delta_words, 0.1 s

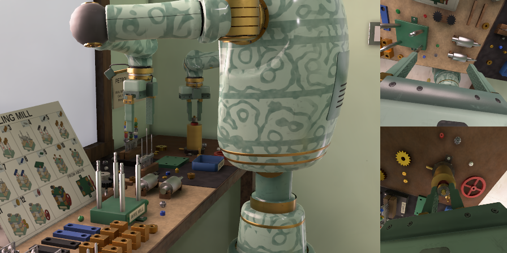R 19 354 2041, 1 100 0, 97 -1 24, 25. L -133 270 1459, -1 100 0, 35 1 93, 110. Base. Camera 491, 0 19 98, 100 -1 0

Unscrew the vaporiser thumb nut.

R right 1 ccw 28 close 25 L right 0 B500500500
